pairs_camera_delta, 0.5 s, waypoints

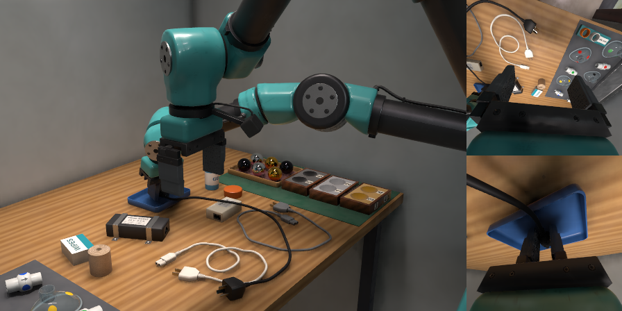R -191 92 1295, -18 84 52, -77 21 -60, 21. L -63 32 811, 0 94 34, -56 28 -78, 94. Camera 545, 0 -94 -34

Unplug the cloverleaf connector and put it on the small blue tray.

R: position x=+1 y=+1 z=+1 rotation rx=+0.1 ry=+0.0 rz=+0.1 grip=+21
